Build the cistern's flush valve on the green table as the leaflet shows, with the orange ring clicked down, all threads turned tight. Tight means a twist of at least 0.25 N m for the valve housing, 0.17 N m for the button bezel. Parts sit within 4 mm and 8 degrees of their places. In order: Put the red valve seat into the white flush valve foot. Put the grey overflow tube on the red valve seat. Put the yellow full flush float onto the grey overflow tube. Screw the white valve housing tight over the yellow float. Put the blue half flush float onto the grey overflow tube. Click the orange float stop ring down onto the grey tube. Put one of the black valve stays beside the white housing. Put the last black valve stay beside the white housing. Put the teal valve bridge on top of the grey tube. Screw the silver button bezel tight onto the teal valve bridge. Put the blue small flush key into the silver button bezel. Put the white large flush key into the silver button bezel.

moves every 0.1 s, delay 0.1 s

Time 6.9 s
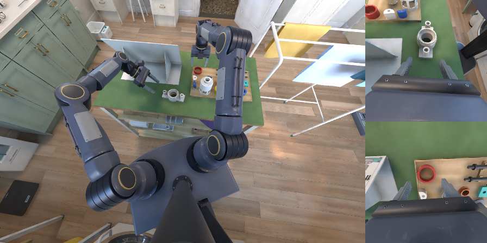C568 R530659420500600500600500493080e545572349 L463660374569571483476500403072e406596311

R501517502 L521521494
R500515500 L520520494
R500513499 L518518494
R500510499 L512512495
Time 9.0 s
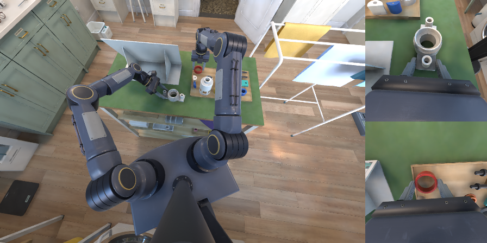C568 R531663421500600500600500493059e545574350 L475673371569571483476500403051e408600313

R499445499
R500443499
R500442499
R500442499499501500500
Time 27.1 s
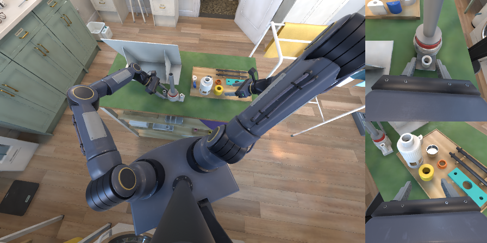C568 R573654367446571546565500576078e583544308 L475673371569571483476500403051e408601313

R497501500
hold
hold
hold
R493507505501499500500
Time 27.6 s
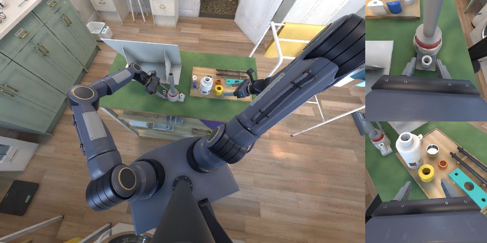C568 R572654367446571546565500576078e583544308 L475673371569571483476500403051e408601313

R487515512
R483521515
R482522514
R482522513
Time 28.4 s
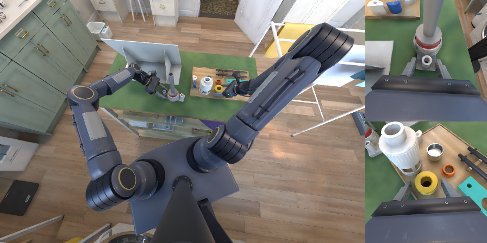C568 R561669377446571546564500577078e586555321 L475673371569571483476500403051e408601313

hold
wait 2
R500499498500500500460
R500499498500500500460
R500499499500500500460
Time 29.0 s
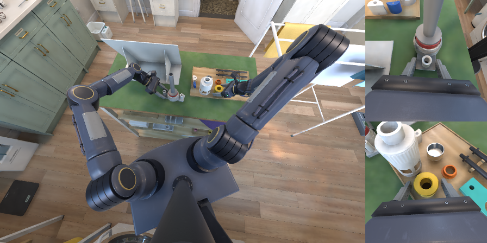C568 R561670378446571546564500577078e586556321 L475673371569571483476500403051e408601313

hold
R499499499500500500460
R499499499500500500460
R499499499500500500490
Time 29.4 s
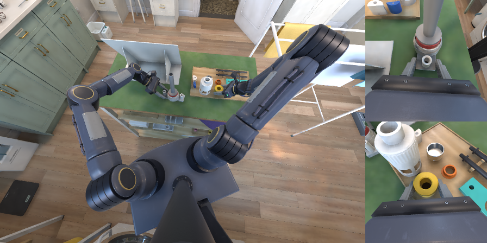C568 R560670378446571546564500577057e586556321 L475673371569571483476500403051e408601313

R500499499500500500490
R500493499500499500490
R500484498500498500500
R498470498500496500500
R496457498500493500500
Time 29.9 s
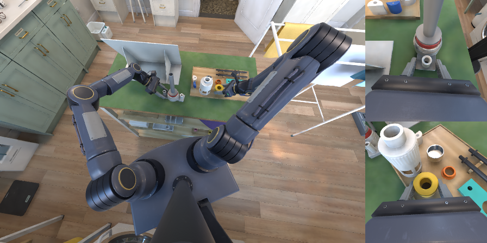C568 R561665377445571544563500578057e584551318 L475673371569571483476500403051e408601313

R491448498500489500500
R485448496500487500500
R478450495500485500500
R471453494500484500500
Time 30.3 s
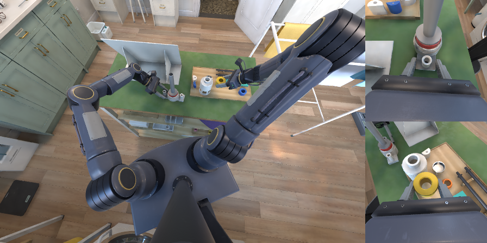C568 R556645377439571535550500587057e576541308 L475673371569571483476500403051e408601313

R464458494500483500500
R458463494500482501500
R453468493500481501500
R451473493500481500500
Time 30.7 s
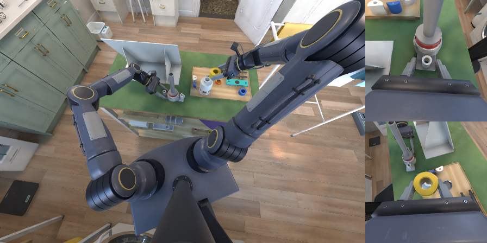C568 R541628375432571519527500596057e572536303 L475673371569571483476500403051e408601314

R448475492501481500500
R450478492500482501500
R450477493500481501500
R450477493500481500500
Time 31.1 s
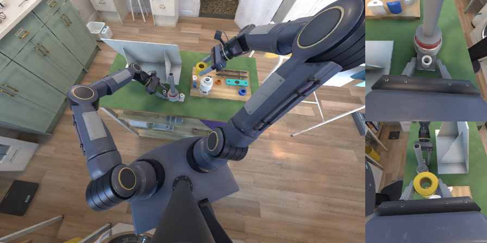C568 R520618372429571499499500600057e569536306 L475673371569571483477500403051e408601313

R449477492500481500500
R450477492500482500500
R453481492500482501500
R456486493500482501500
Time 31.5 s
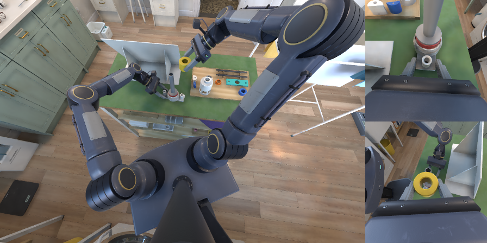C568 R499609369432571480472500596057e563538313 L475673371569571483477500403051e409601313

R466498494500485501500
R478512495500488500500
R488518497500492500500
R495516498500496500500
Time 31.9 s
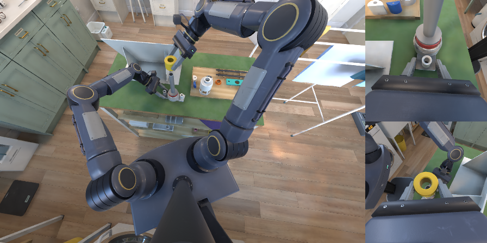C568 R486610367438571466452501588057e558543322 L475673371569571483477500403051e409601313

R500509499
R501505499
R501501499501500500500
hold
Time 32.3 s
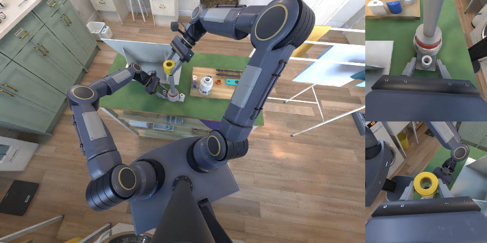C568 R485614367439571465451500587057e557543323 L475673371569571483477500403051e409601313

hold
hold
R499509499
R499518499
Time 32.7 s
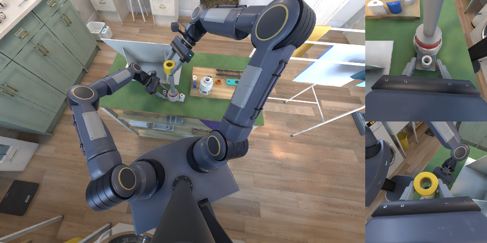C568 R485615367439571465450500587057e557544324 L475673371569571483477500403051e409601313

R500519500
R501514499
R500518499500500500500
R500524499
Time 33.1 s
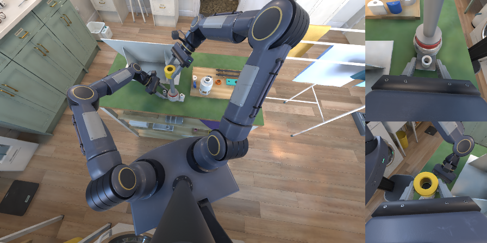C568 R486623367438571465450500587057e557546327 L475673371569571483477500403051e409601313

R500531499e494510513
R500535498
R499535499
R500535499
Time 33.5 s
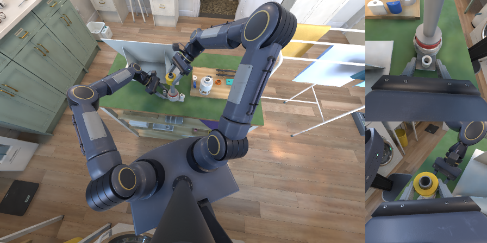C568 R485637367438570465450500587057e555551333 L475673371569571483477500403051e409601313

R500535499
R499534499
R500531499
R500526499
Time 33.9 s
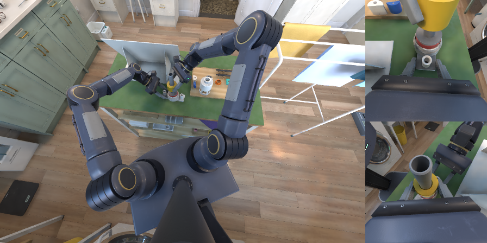C568 R485652367438570465450500587057e555558339 L475673371569571483477500403051e409601313

R500518499
R500511499
R500505499
hold
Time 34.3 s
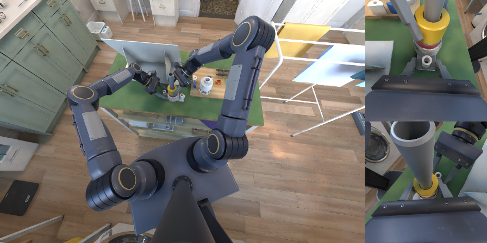C568 R485657367438571465450500587057e555561341 L475673371569571483477500403051e409601313

hold
R500501499500500500514
hold
hold
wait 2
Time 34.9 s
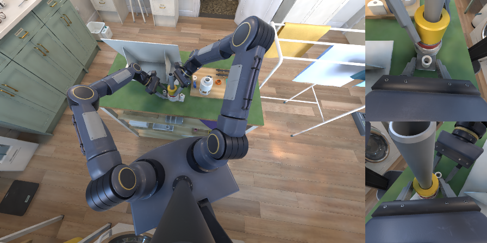C568 R485658367438571465450500587071e555561342 L475673371569571483477500403051e409601313

hold
R504493502
R512484506
R518479509
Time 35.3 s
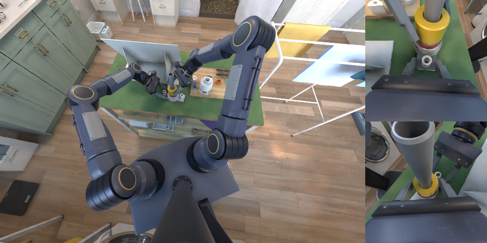C568 R488655368438571465450500587071e556560340 L475673371569571483477500403051e409601313

R518480509
R520481508502498497491
R525481507504496493500
R529482506506494490500
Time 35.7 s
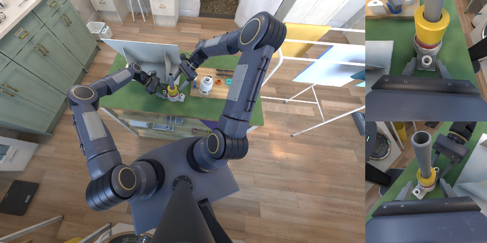C568 R497647372443574466448500586071e558555336 L475673371569571483477500403051e409601313

R533485504508492488500
R535487503509491487500
R535488502509491487500
R535488503510491487500e496485484
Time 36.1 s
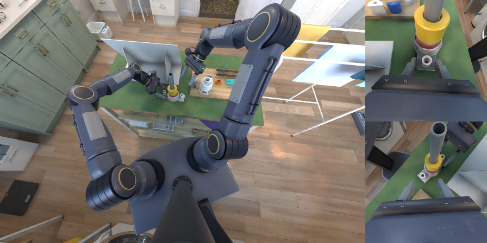C568 R511641374461587470438500579062e558549329 L475673371569571483476500403051e409601313

R535487503511491487500
R535486503511491487500
R536486503511491488500
R534487503511492489500
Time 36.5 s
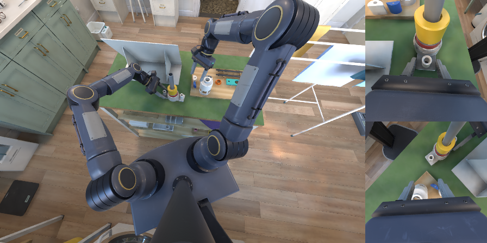C568 R526636376481596481429500570062e559542321 L475673371569571483476500403051e409601313

R534487504512492489500
R531492504512492489500
R524500503511493491500
R515507502508494493500
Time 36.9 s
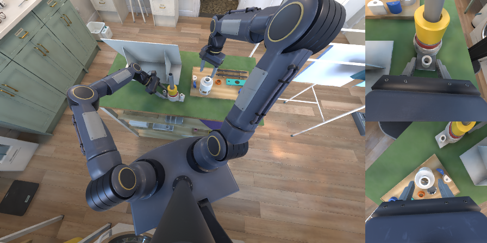C568 R539633378496600496421499561062e561538313 L475673371569571483477500403051e409601313

R507510501504497496500
R501508500502499498500
R500504499
hold
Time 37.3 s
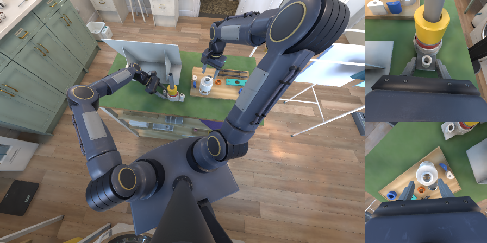C568 R540636378500600500419500559062e560538313 L475673371569571483477500403051e409601313

hold
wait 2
R499509501
R499519502
R500525501
